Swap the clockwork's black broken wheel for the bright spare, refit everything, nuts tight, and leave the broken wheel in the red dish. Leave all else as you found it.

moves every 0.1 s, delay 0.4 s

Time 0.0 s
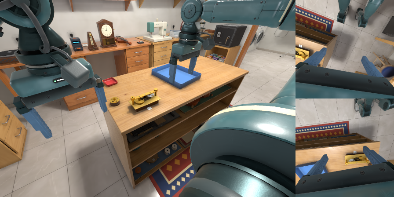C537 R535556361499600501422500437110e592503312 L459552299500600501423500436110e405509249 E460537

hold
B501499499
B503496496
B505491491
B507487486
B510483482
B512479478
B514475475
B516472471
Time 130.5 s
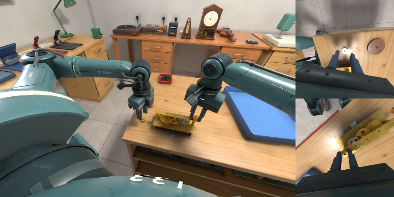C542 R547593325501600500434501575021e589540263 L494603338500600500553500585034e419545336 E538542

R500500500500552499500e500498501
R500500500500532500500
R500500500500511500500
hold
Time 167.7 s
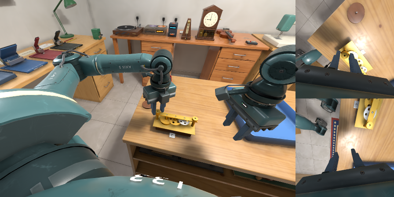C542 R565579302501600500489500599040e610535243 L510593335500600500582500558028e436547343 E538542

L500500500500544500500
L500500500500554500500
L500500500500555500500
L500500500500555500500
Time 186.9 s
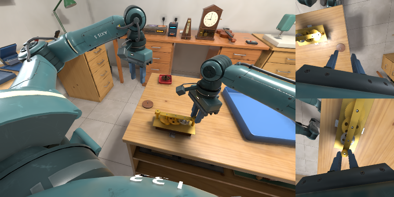C542 R547594325501600500478501597021e589542263 L490570358500600500421500561040e422539337 E538542

R500498500
R500490500
R500479500
R500467500e500479499
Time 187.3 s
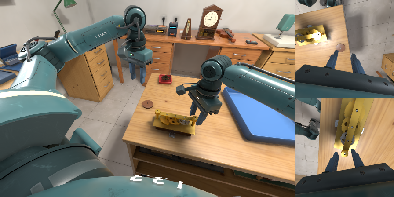C542 R548594325501600500479501598040e589542263 L490570358500600500421500561040e422539337 E538542

R502458499
R507456491
R513461483
R519472475
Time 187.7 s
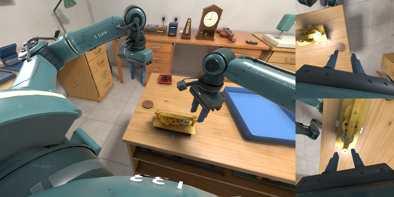C542 R548583325501600500479500598040e589538263 L490570358500600500421500561040e421539337 E538542

R521483471
R518492476500500500500e522489479
R512497483e515486483
R506499492e507491491
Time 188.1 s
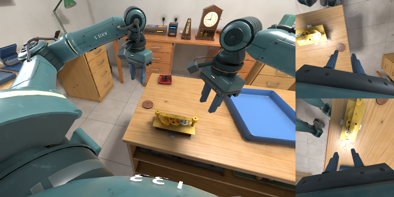C542 R554568317501600500478500598040e595530258 L490571358500600500421500561040e421539337 E538542

R502500498
R500500500
hold
hold
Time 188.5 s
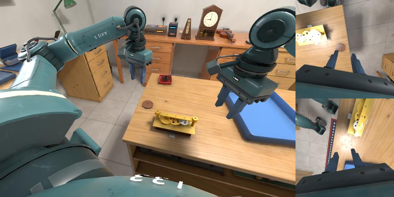C542 R558567310501600500478500598040e602526251 L490570358500600500421500561040e421539337 E538542

hold
hold
hold
hold
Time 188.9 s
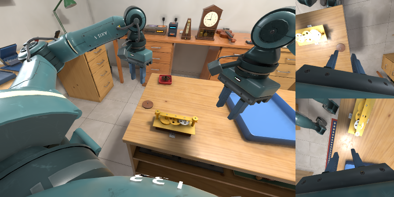C542 R558567310501600500478500598040e602526251 L490570358500600500421500561040e421539337 E538542

hold
hold
hold
hold
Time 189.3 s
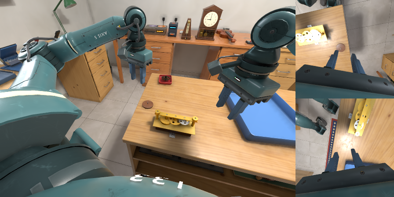C542 R558567310501600500478500598040e602526251 L490570358500600500421500561040e421539337 E538542

done
